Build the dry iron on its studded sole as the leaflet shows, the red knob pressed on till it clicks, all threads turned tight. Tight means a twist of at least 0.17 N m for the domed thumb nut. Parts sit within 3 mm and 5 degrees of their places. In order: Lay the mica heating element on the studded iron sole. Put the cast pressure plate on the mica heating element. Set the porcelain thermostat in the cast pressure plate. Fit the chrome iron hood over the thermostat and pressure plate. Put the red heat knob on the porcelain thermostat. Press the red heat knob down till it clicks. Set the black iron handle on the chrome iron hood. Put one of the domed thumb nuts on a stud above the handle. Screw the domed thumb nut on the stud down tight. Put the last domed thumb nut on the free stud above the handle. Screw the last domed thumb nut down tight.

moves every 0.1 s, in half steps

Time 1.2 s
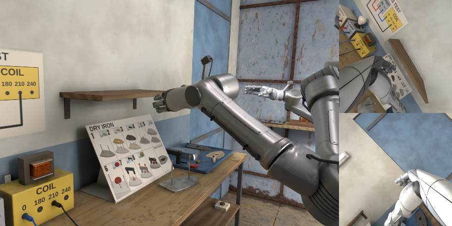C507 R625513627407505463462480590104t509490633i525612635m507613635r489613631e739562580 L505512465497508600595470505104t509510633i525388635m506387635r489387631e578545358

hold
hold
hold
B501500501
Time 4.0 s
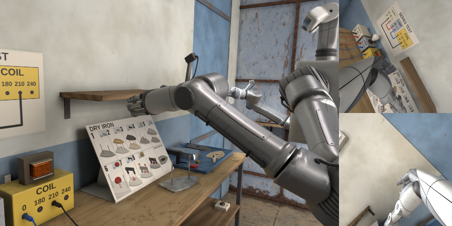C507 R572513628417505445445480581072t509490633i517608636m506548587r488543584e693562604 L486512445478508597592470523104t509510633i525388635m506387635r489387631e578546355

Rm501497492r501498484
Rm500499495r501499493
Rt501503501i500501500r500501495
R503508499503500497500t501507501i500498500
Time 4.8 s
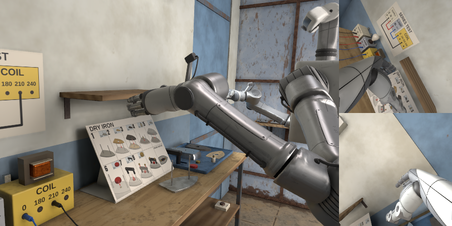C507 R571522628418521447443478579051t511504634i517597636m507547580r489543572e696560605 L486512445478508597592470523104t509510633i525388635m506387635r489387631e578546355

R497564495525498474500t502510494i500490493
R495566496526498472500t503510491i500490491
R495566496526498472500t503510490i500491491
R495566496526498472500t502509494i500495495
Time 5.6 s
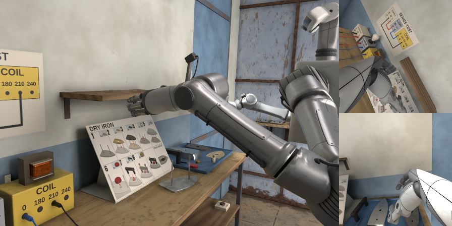C507 R569553626438568460430476568029t514519624i517580624m507547581r489543571e699549611 L486512445478508597592470523104t509510633i525388635m506387635r489387631e578546355

R494566494526496471500t501503497i500498500
R494566494524496472500t501504499
R492568493524496472500t501515497i502485495m500500498r500500498
R492566493524496472500t500499500i499500500m500500499r500499500
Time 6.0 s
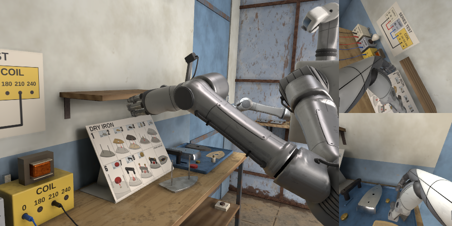C507 R567569626455585472424480561015t516528621i518571621m507547580r489543570e695545614 L486512445478508597592470523104t509510633i525388635m506387635r489387631e578546355

R492566493524496470500t499498501i499504501r500500501e463500509
R492568493522494469500m500500501r500500501
R492568493522494471500t500499500
R492568493522494471500
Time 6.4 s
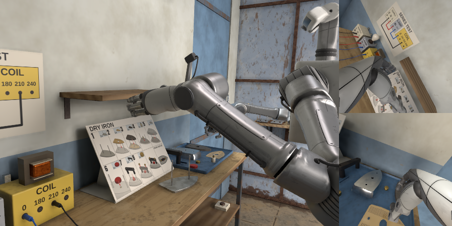C507 R566584625475596485418487556024t515523622i517579624m507547580r489543571e687546616 L486512445478508597592470523104t509510633i525388635m506387635r489387631e578546355

R492570493522494471500
R492568493522494471500
R492564493521496473500
R495554494514498481500e463518492
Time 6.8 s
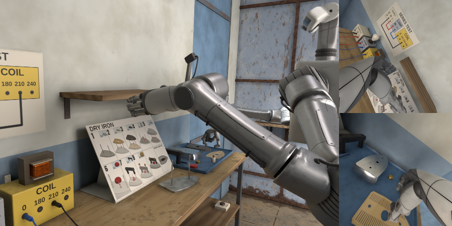C507 R565599624495600499414496551024t515523622i517579624m507547580r489543571e677547617 L486512445478508597592470523104t509510633i525388635m506387635r489387631e578546355

R499540496507498490500e480518491
R503522499e491510495
Re496504499
hold
hold
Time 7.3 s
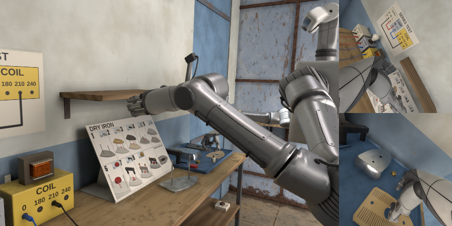C507 R565603624498600501414498551024t515523622i517579624m507547580r489543571e675549615 L486512445478508597592470523104t509510633i525388635m506387635r489387631e578546355

hold
hold
R503498499
R504496499
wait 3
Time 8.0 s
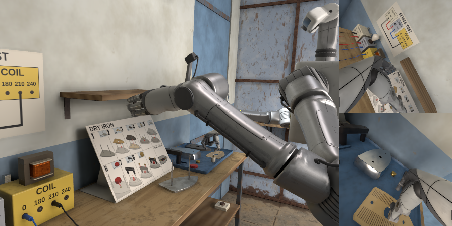C507 R565603624498600501414498551024t515523622i517579624m507547580r489543571e675549616 L486512445478508597592470523104t509510633i525388635m506387635r489387631e578546355

R508506501
R515514505
R513520504
R508522502
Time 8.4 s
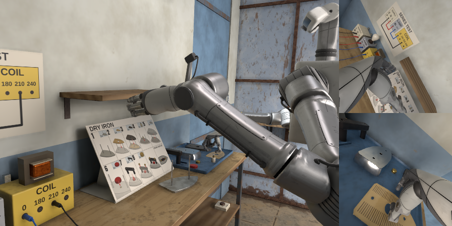C507 R567606625498600501414498551024t515523622i517579624m507547580r489543571e677550615 L486512445478508597592470523104t509510633i525388635m506387635r489387631e578546355

R503518499
R501512498
hold
hold
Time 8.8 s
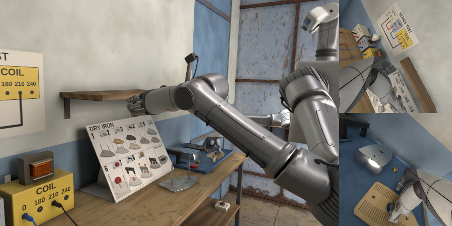C507 R567608625498600501414498551024t515523622i517579623m507547580r489543571e677551614 L486512445478508597592470523104t509510633i525388635m506387635r489387631e578546355

Rt500500501
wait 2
Rt500503500i500497500
Rt501505500i501495500
hold
Rt501504500i501495500
Rt500504500i500495500
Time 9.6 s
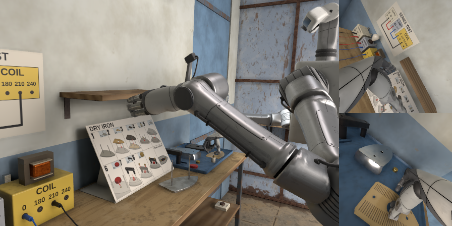C507 R567608625498600501414498551017t516527622i518574623m507547580r489543571e677551614 L486512445478508597592470523104t509510633i525388635m506387635r489387631e578546355

hold
Rt500504501i500496501
R504502499t500504501i500496501
Rt500501500i500498500
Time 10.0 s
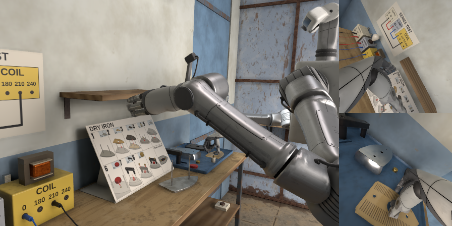C507 R567608625498600501414497551012t516530623i518571624m507547580r489543571e677551614 L486512445478508597592470523104t509510633i525388635m506387635r489387631e578546355

Rt500506498i501494497m500500498r500500498
Rt501510496i502489494m500500496r500500497
Rt501512496i502487494r500500497
R504496499t501513497m500500497r500500497
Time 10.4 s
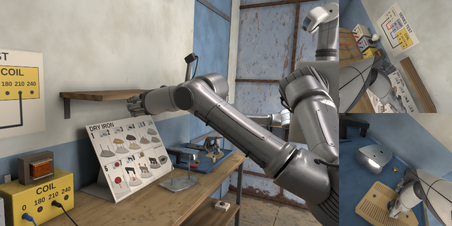C507 R567608625498600501414498551013t516530622i518571623m507547577r489543569e677551614 L486512445478508597592470523104t509510633i525388635m506387635r489387631e578546355

R503484499t501513497i502487495m500500497r500500497
R501462498t501513496m500500497r500500497
R498438493500502500500t501513495m500500497r500500497
R489426476t501513495m500500497r500501497e482480511
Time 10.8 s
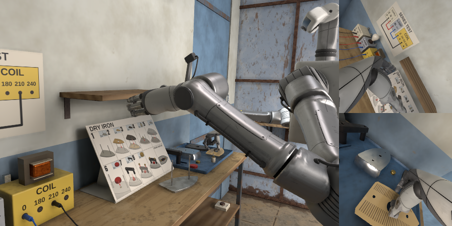C507 R567601624498600501414498551013t516530623i518571623m507547573r489543565e677548616 L486512445478508597592470523104t509510633i525388635m506387635r489387631e578546355

R475428448500504500500t501513496m500500497r500501497e461492504
R462438427500506500500t501513496m500500497e441500500
R457446417501506498500t501513496m500501497r500501498e430504497
R454452412501506498500t501513496e421504492
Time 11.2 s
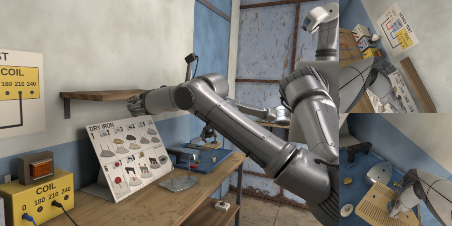C507 R559588611498600501416498554013t516530622i518571623m507547569r489545562e667547617 L486512445478508597592470523104t509510633i525388635m506387635r489387631e578546355

R454456412500508500500t501513496m500501499r500501499e416506486
R454460412500508500500t501513496m500501499r500502499e411504482
R455462410500506500500t501513496e407502477
R454466408500506500500t501513496e403496474
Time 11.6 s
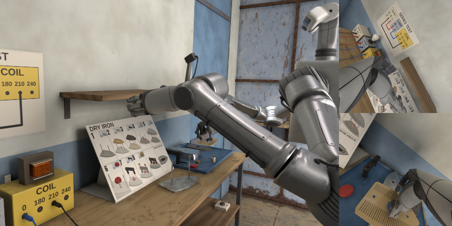C507 R549579592498600501419498559013t516530623i518571623m507549568r489547560e649548613 L486512445478508597592470523104t509510633i525388635m506387635r489387631e578546355

R454468408500508500500t501513496e401470481
R454472408500508500500t501513496e397442488
R454476408498506499500t501513496e395426486
R452480407498506499500t501513496e394422477
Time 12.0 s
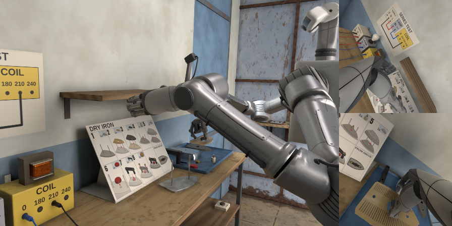C507 R539574572498600502422498563013t516530623i518571623m507549567r489547560e627538610 L486512445478508597592470523104t509510633i525388635m506387635r489387631e578545355

R452480407500506500500t501513495e393420466
R452484407500508500500t501513495e395420454
R452488405498508499500t501513495e400422443
R452490405498508499500t501513496e405426430
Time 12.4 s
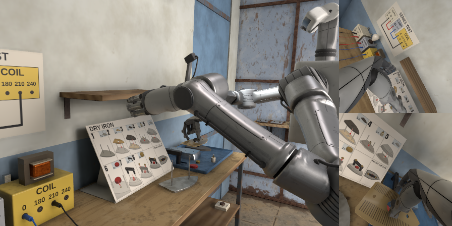C507 R528571552499600502426498567013t516530622i518571624m507549567r489547560e605521600 L486512445478508597592470523104t509510633i525388635m506387635r489387631e578545355

R454492406500506500500t501513496e417450423
R452494405500506500500t501513496e421454412
R452496405499508502500t501513496e425446405
R453498410499508502500t501513496e438464405
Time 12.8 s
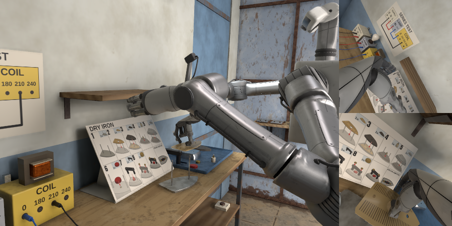C507 R517571532499600502430498572013t516530622i518571624m507549567r489547560e588509582 L486512445478508597592470523104t509510633i525388635m506387635r489387631e578545355

R458500415499506502500t501513496
R470508436499504502500t501513496
R486520466t501513496
R497520491t501513496
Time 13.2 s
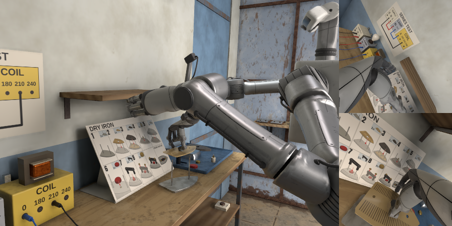C507 R510573518499600502433498574013t516530622i518571624m507549567r489547560e581509567 L486512445478508597592470523104t509510633i525388635m506387635r489387631e578545355

R502510501t501513496
Rt501513496
Rt501513496
Rt501513495
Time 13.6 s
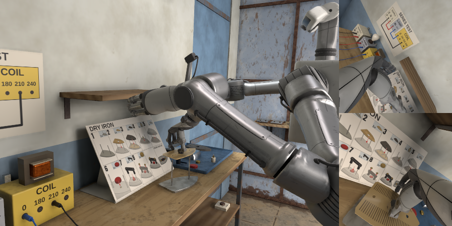C507 R509575518498600502433498574013t516530623i518571624m507549567r489547560e581510567 L486512445478508597592470523104t509510633i525388635m506387635r489387631e578545355

Rt501513495
Rt501513495
R504500501500502500500t501513496
R507504498t501513496
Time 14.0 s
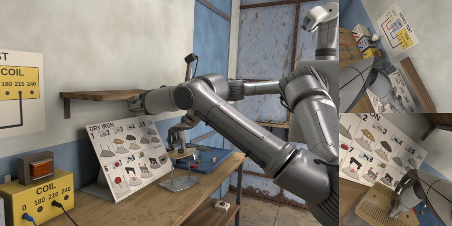C507 R509575518498600502433498574013t516530622i518571624m507549567r489547560e581510567 L486512445478508597592470523104t509510633i525388635m506387635r489387631e579545355

R508508496500502500500t501513496
R506508495500502500500t501513496
R505508497500502500500t501513496
R505510497t501513496
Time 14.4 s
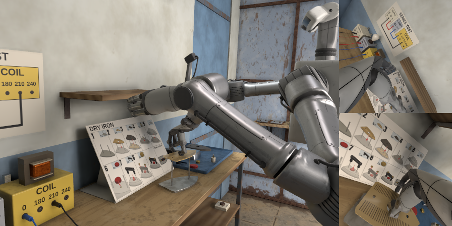C507 R510577518499600502434498575013t516530622i518571624m507549567r489547560e580511566 L486512445478508597592470523104t509510633i525388635m506387635r489387631e578545355

R503510499t501513496
R502510501t501513496
R502508501t501513496
R504508501t501513495
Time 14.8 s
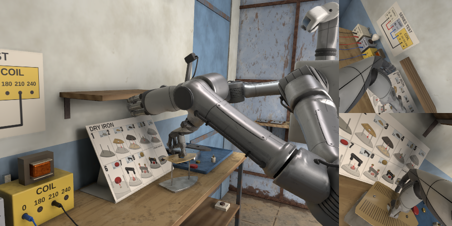C507 R510579517499600502434498575013t516530622i518571624m507549567r489547560e580513566 L486512445478508597592470523104t509510633i525388635m506387635r489387631e578545355

R504510501t501513496
R502510501t501513496
R502506501t501513496
Rt501513495i502487495
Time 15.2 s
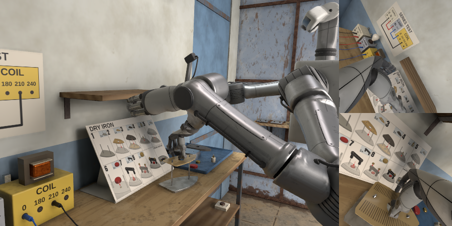C507 R510582518499600502434498575013t516530622i518571624m507549567r489547560e580514565 L486512445478508597592470523104t509510633i525388635m506387635r489387631e578545355

Rt501513495
Rt501513496
Rt501513496
Rt501513496
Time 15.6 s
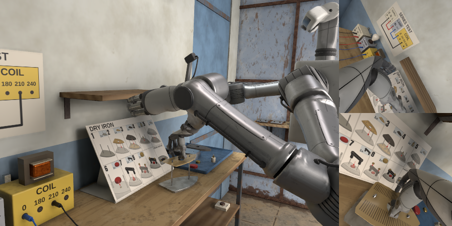C507 R510582518499600502434498575013t516530622i518571624m507549567r489547560e581514565 L486512445478508597592470523104t509510633i525388635m506387635r489387631e578545355

Rt501513496
R504508499t501513496
R504524499t501513496e497502491
R503544499t501513496e496506486
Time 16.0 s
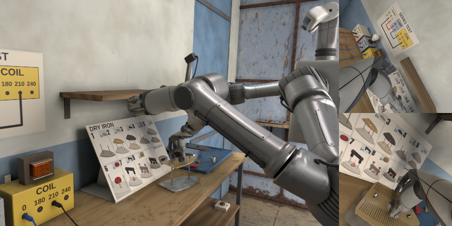C507 R510584517499600502434498575013t516530622i518571624m507549567r489547560e580514565 L486512445478508597592470523104t509510633i525388635m506387635r489387631e578545355

R502556501t501513496e497520482
R502564501t501513496e503538484
R504566501t501513496
R504560499t501513496
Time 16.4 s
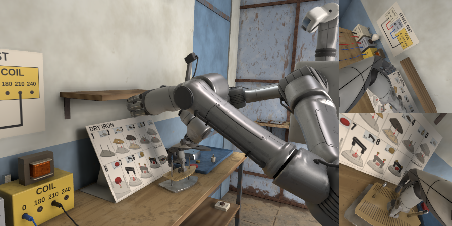C507 R510598518499600502434498575013t516530622i518571624m507549567r489547560e581520562 L486512445478508597592470523104t509510633i525388635m506387635r489387631e578545355

R504550499t501513496e507538485
R504534501t501513496e507536490
R502520501t501513496
R502508501t501513496
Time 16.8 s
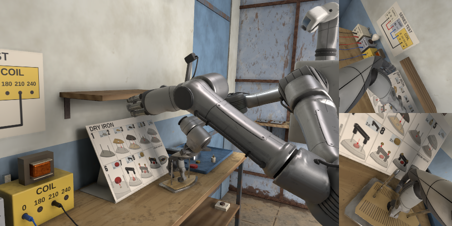C507 R510606518499600502434498575013t516530622i518571624m507549567r489547560e582527560 L486512445478508597592470523104t509510633i525388635m506387635r489387631e578545355

Rt501513496
Rt501513496
Rt501513496
Rt501513496
Rt501513496
Rt501512496i502488495
Rt500506498i501494498
R503498499500502500500t500499500i500500501
Ri500501500
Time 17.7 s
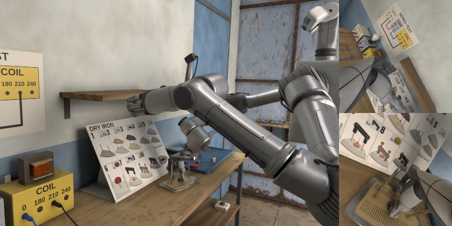C507 R510606518499600502434498575014t516530622i518571624m507549567r489547560e582527560 L486512445478508597592470523104t509510633i525388635m506387635r489387631e578545355

R504498499500498500500t500499500
R504498501500498500500t500498500i500502500
Rt500498500i500502500
R502490501500502500500t499496500i499505500
